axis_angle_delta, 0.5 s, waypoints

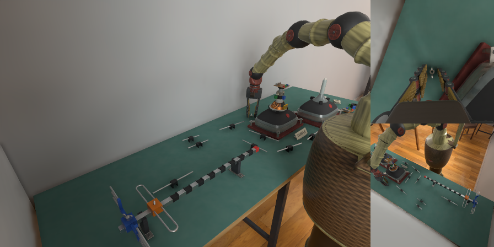R 757 -279 783, 1 0 -100, -81 -58 -1, 31. Base. Camera -126 794 1432, 75 -47 -47, -55 -83 -5

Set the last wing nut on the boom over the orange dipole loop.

position: 0.0 0.0 0.0; gripper: 0.9
base: 0.0 0.0 0.0
